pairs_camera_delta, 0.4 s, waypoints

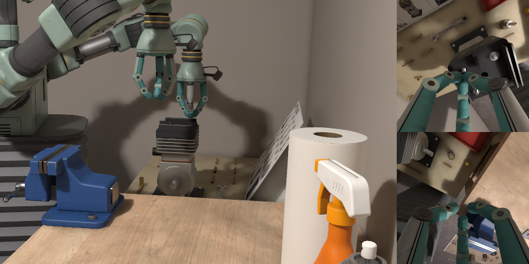R -99 -90 1123, -3 98 21, -10 20 -97, 16, tips 0 -16 147, 14 9 147, -14 8 146. L -21 -58 1416, -2 98 22, -7 22 -97, 3, tips 0 10 147, 9 -5 147, -7 -4 147. Base. Camera 494, 3 -98 -21

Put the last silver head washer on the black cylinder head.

R: position x=+0 y=+0 z=+0 grip=-1 thumb thumb_x=+0 thumb_y=+0 thumb_z=+0 index index_x=+0 index_y=+0 index_z=+0 middle middle_x=+0 middle_y=+0 middle_z=+0 | L: position x=-1 y=+2 z=-2 rotation rx=-0.1 ry=+1.6 rz=+0.4 grip=-3 thumb thumb_x=+0 thumb_y=-10 thumb_z=-5 index index_x=-12 index_y=+7 index_z=-7 middle middle_x=+12 middle_y=+7 middle_z=-7 | base forward=+0 left=+0 turn_left=+0.0
